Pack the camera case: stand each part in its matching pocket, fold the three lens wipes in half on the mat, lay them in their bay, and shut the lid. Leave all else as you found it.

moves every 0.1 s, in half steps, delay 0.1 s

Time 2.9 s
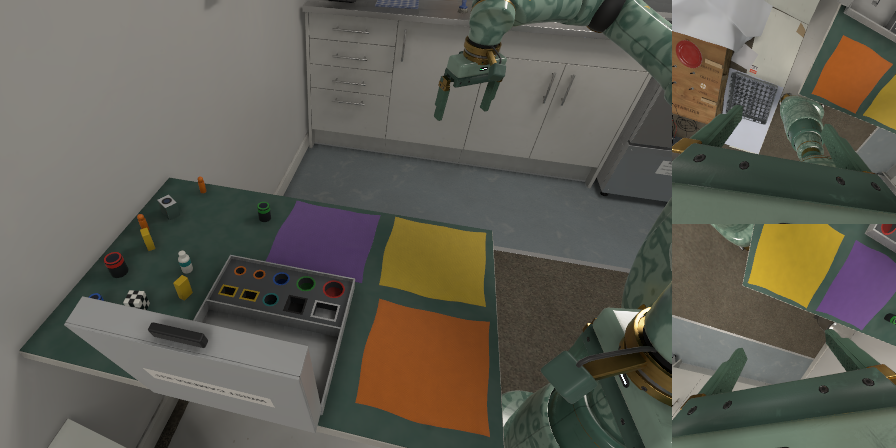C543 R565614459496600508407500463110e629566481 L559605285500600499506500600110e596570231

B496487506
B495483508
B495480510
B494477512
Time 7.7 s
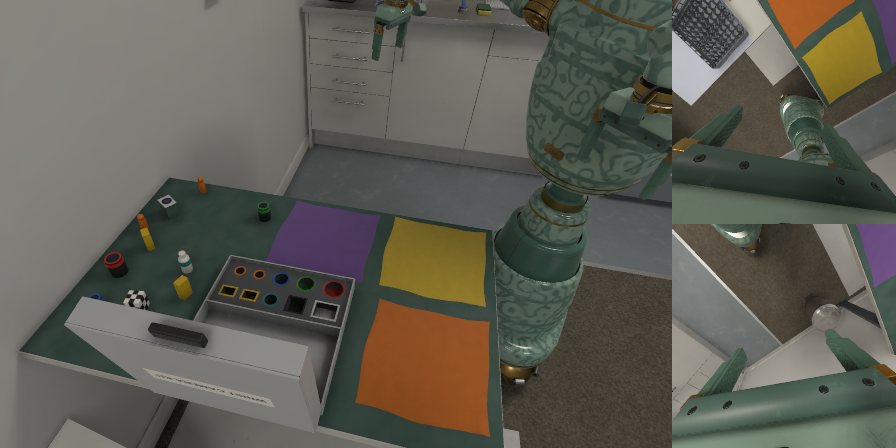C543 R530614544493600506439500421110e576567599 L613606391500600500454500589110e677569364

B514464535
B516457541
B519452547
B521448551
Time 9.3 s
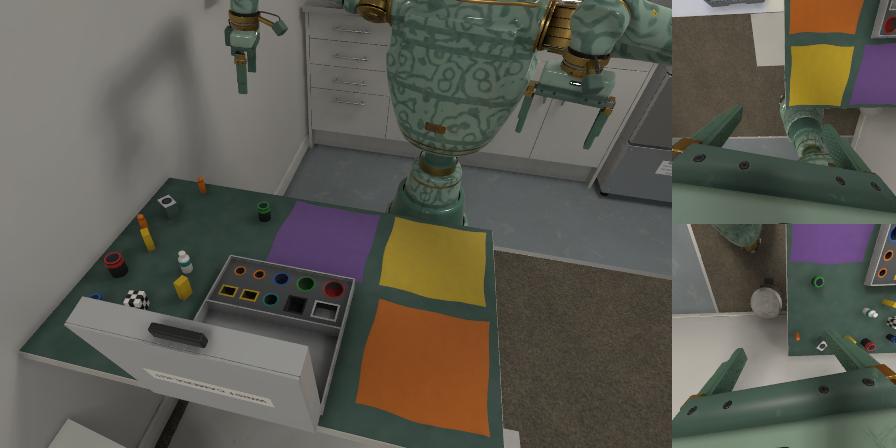C543 R439615492491600500499500400110e443567564 L598606421501600500410500543110e666569437

B519452545
B516458540
B514465535
B511471528
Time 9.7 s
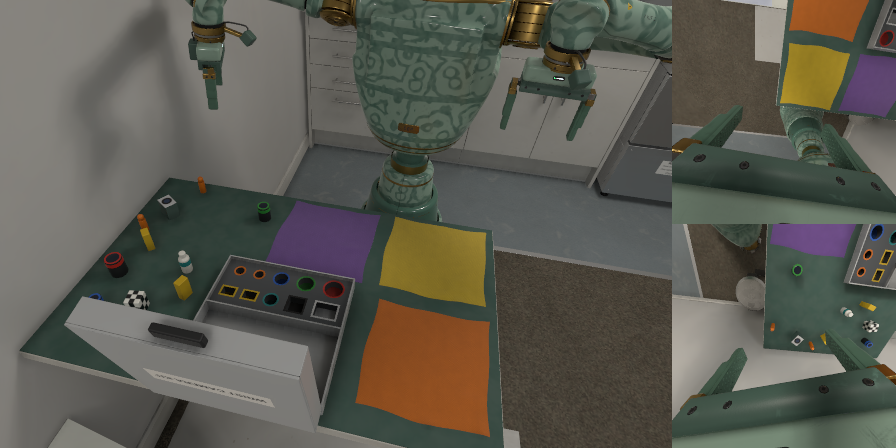C543 R424615474491600499513500401110e419567546 L592606425501600500405501530110e657569451

B508477522
B506484515
B503492508
hold
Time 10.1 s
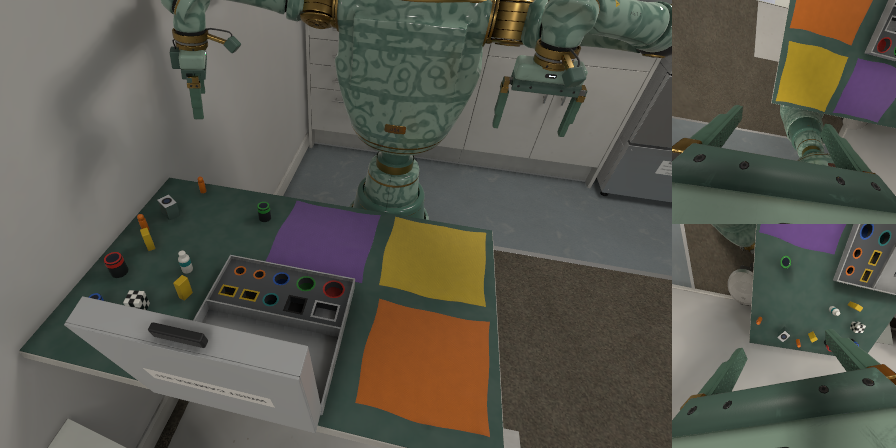C543 R418615464491600498520500402110e408567535 L589606427501600500403501524110e652569457

hold
hold
hold
hold
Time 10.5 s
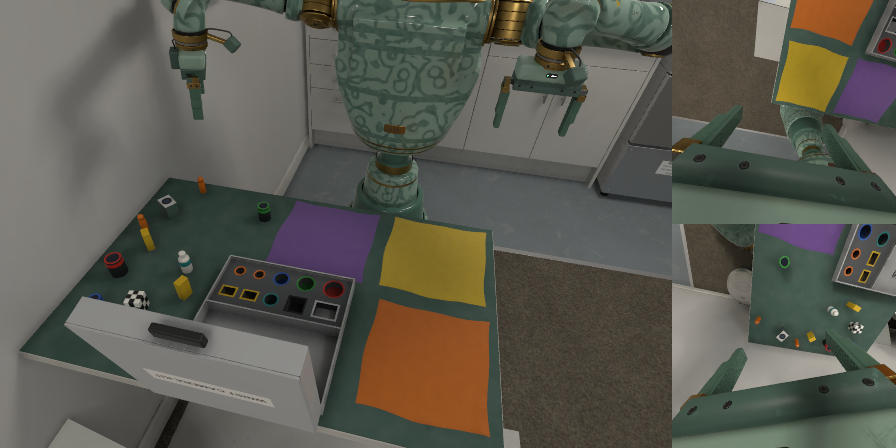C543 R419614463491600498520500402110e408567535 L589606427500600500403500523110e652569458

hold
hold
R501502501 L500502500
R500512500e497518497 L500510500e501504501
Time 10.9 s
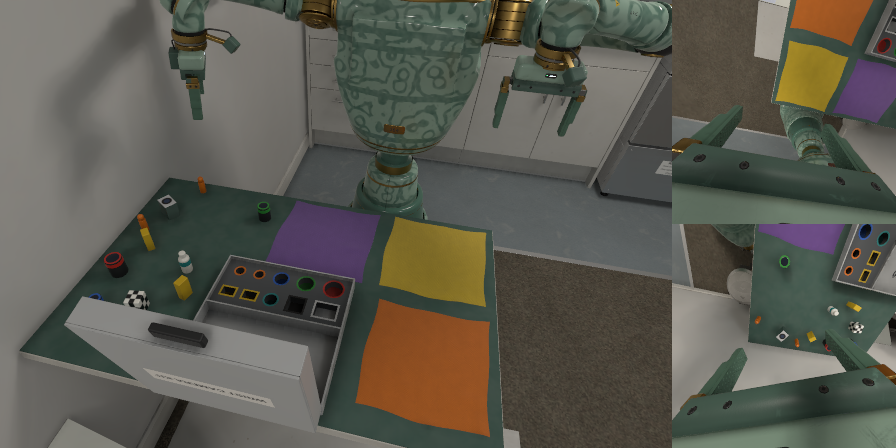C543 R419615463491600498520500402110e408567535 L589606427501600500403500523110e652569458

R499524499e496536496 L500524500e501510501
R499536499e496548496 L500536500e503522500
R500544500e496556496 L500544500e503532497
R500552500e494562495 L501552499e504540496
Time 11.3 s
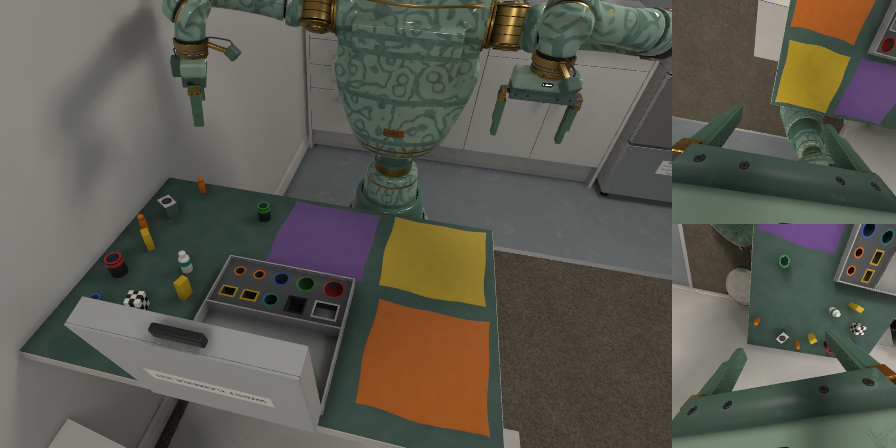C543 R418620463491600498520500402110e407574534 L589611427501600500403501523110e652571458

R500548500e494556495 L500546500e501536496
R500544500e496552496 L500542500e502536494
R501536501501500499500e496546496 L500536500e501534496
R500538500e497548495 L500540500e501538493
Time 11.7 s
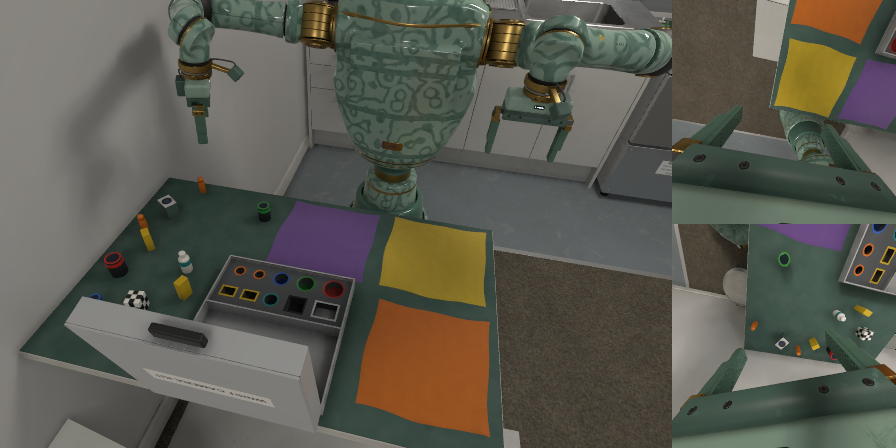C543 R418631463491600498520500402110e406586533 L589621427501600500403501523110e653580457

R500542500e496554496 L500542500e502542491
R500540500e496550496 L500540500503500500500e501538493
R500538503e496548496 L501538501e501538493
R500540503e496552496 L500540503500500500500e504542493
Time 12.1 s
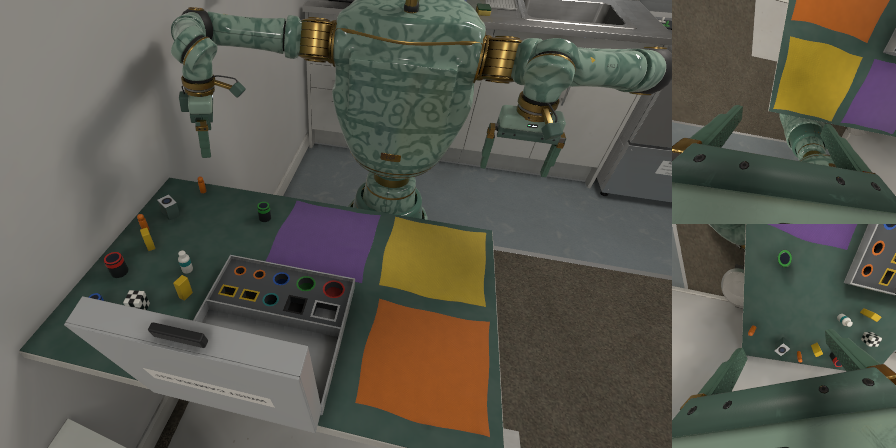C543 R418639463492600499520500402110e405597532 L589630427501600501403500523110e654588456

R500540500e496552496 L500540500e504540493
R500538500e496548496 L500538500e502536494
R501540501e496550496 L500540503e504540493
R501540501e496552496 L500540503e504542493
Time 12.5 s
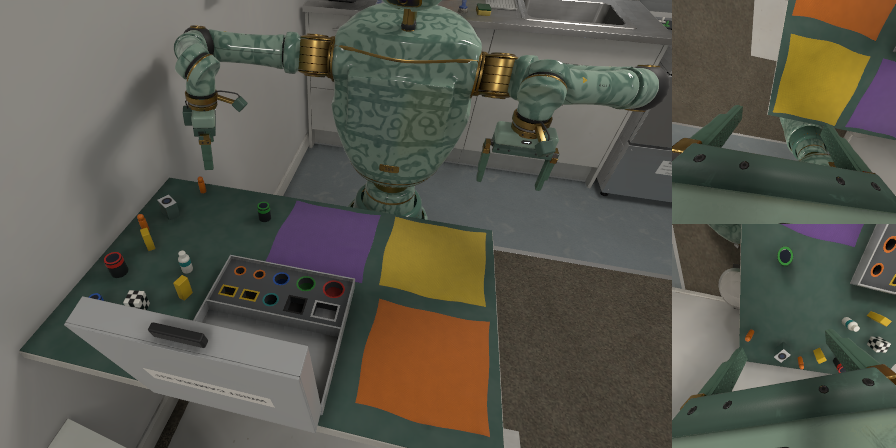C543 R418648463492600499520500402110e404608532 L589639427501600501403501523110e654597454

R499540501e496552496 L500540500e504542493
R500538503e496554496 L501538501e504542493
R501530501499500501500e495554493 L500530503e504540493
R501520501e497542495 L500520503e502528494
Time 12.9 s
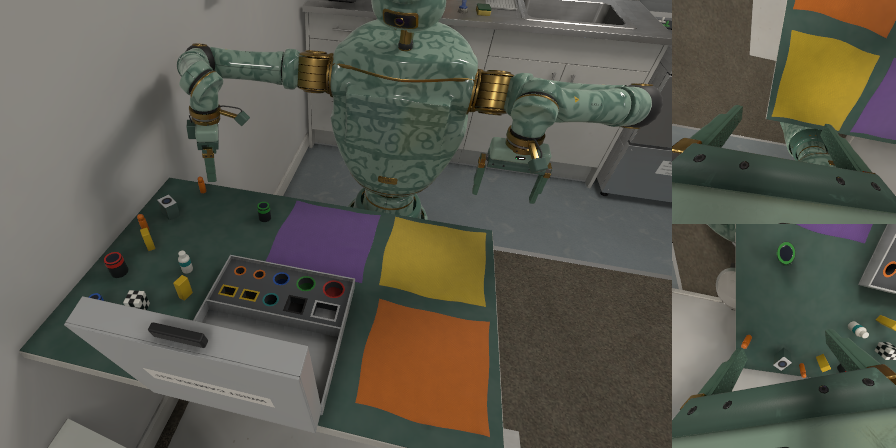C543 R418657463492600499520500402110e403620531 L589648427501600501403500523110e655606452

R500508503e501522499 L500508503
L502500504497500500500
hold
L500502500500500500500
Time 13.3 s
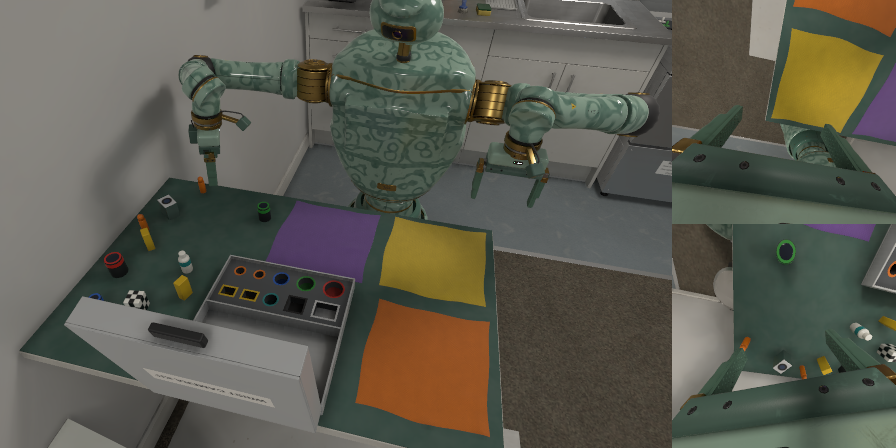C543 R418659463491600498520500402110e402625531 L589650427500600500403501523110e656609452

hold
hold
B502499505
B507497515
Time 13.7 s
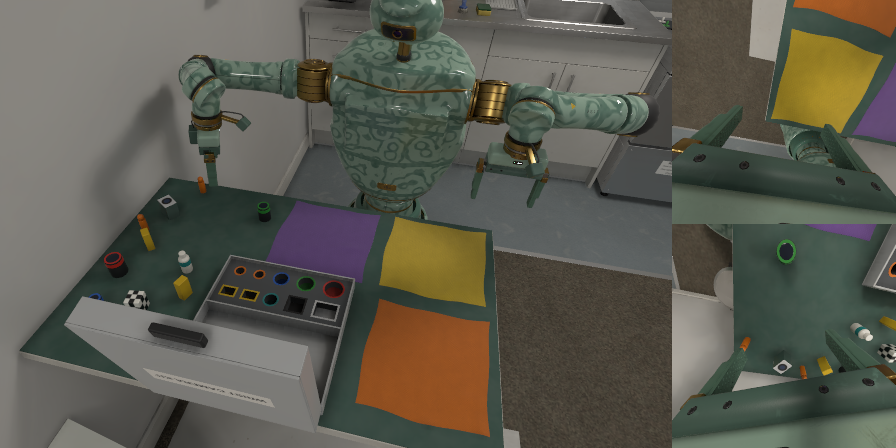C543 R418660463491600498520500402110e402625531 L589651427501600500403501523110e655609452

B512495526
B517494536
B520493544
R501498501 B522492549
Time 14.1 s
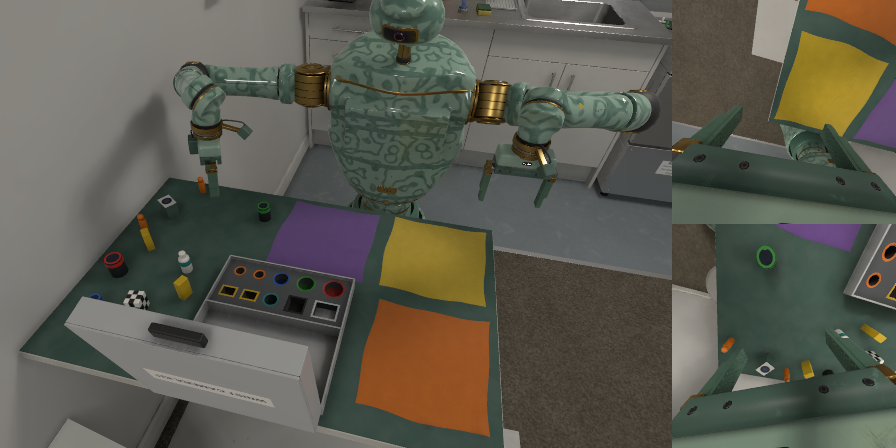C543 R422660450492600497527500404110e401625516 L594651427501600500401501516110e659609456

B523492549
B522492545
B519493540
B514495531
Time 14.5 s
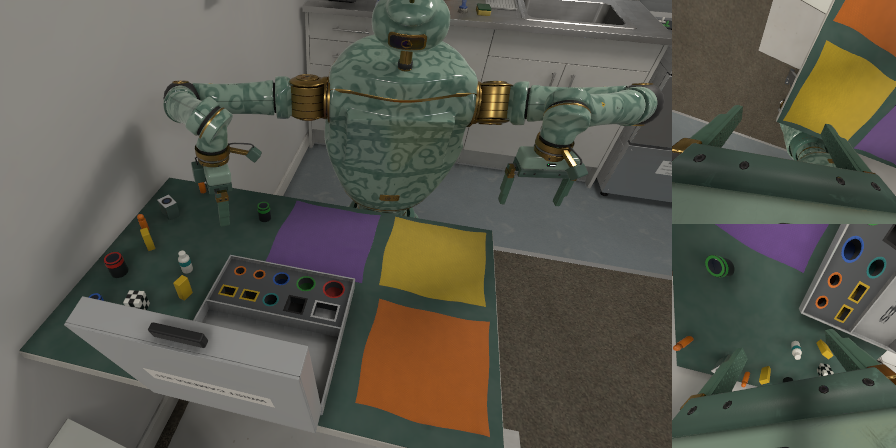C543 R432660422492600496542500409110e401625481 L606651426500600500400500500110e666609466

B509497520
hold
hold
hold
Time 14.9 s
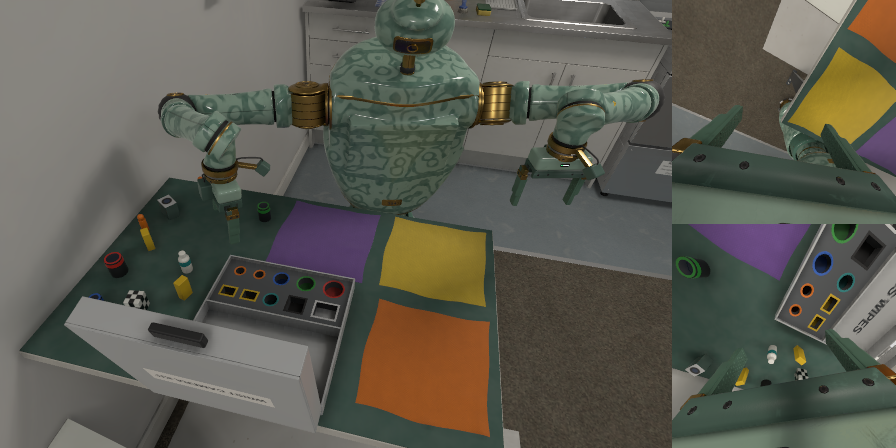C543 R437660413492600496547500412110e402625473 L610651426500600500400500495110e667609468

hold
hold
hold
R499500501500502500460
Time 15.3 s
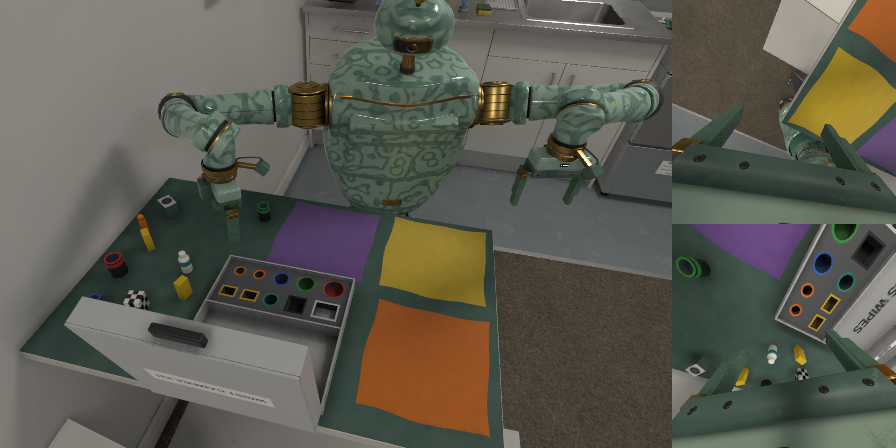C543 R436660413492600496547500412110e402625474 L610651426500600500400500495110e667609468

R493504496500506500460
R487508491500514500460
R479514484500524497475
R475520480500530497500
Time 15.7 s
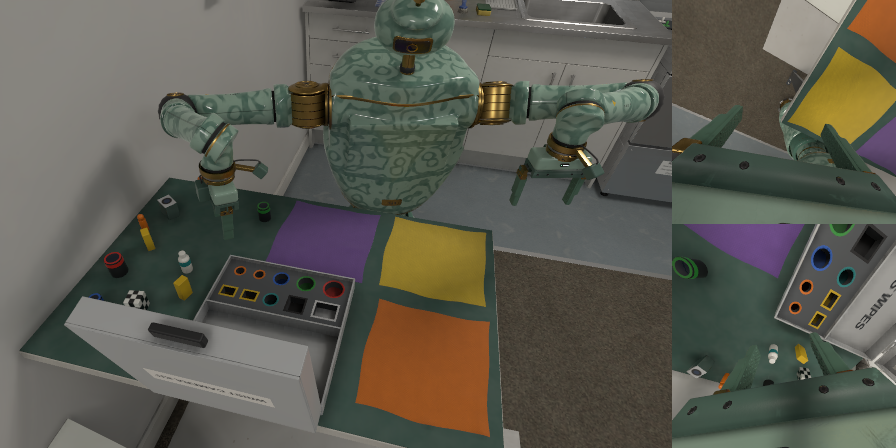C543 R435661413492600496542500409070e402626474 L610651426500600500400500495110e667609468

R470522479500532497500
R470520479500532497500
R470520479500532497500
R470522479499532499500
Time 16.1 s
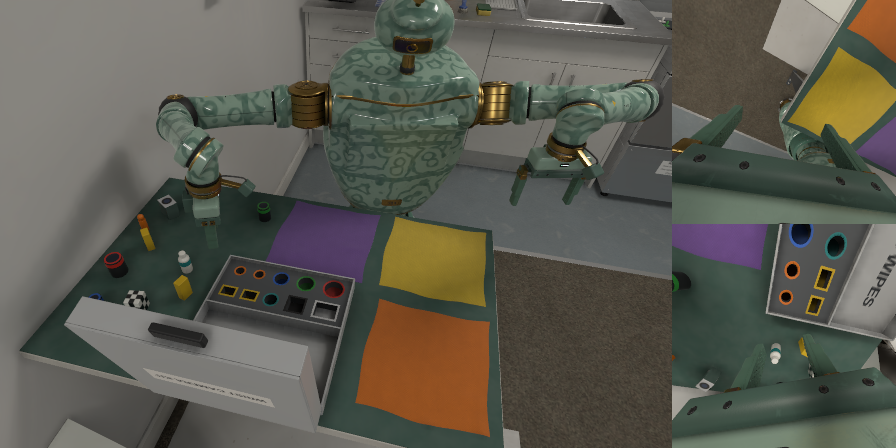C543 R429665408494600498519500402053e402627473 L610651426500600500400500495110e667609468

R470520479499532499500
R470520479498532496500
R472520478498532496500
R472522478499534499500
